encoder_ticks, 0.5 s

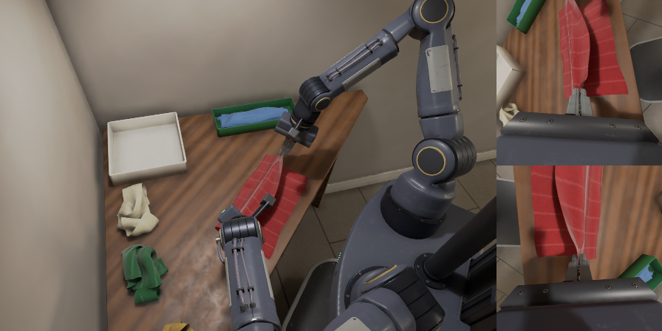R joints 29 36 45 116 -60 43 -46, 445 -146 88, 19 17 -97, 97 13 22, 2. L joints 58 48 68 123 -66 35 -58, 429 135 93, 27 -50 -83, -90 17 -40, 2. Torso joints 459. Base. Camera 223 521 889, 28 -55 -78, -87 -50 4
2382,2460,2557,3367,1370,2534,1526,2,2707,2592,2824,3446,1301,2446,1387,2,459,0,0,2048

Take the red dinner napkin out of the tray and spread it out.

2339,2440,2487,3489,1202,2458,1631,3,2686,2535,2717,3613,856,2332,1644,3,459,0,0,2048
